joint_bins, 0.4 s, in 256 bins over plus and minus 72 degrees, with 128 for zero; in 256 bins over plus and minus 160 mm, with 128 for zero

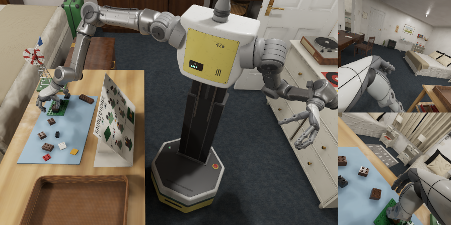R joints -7 88 -49 88 7 -26 117, 403 -750 81, 3 -4 -100, 70 -71 5, 49, tips 13 18 134, 26 83 135, 6 83 135, -11 44 70. L joints -37 13 65 137 -87 76 -157, 248 405 359, 50 -63 -59, -81 -59 -6, 104, tips 9 10 133, 25 -112 135, 6 -113 135, -11 -113 131. Torso joints 862. Camera 1012 178 1066, -65 -24 -72, -41 91 7

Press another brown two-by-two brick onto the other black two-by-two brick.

142 122 117 113 128 155 103 120 128 128 128 128 128 128 128 128 128 128 128 129 128 128 128 128 128 128 128 255 128 128 128 128 128 128 128 128 128 128 128 128 128
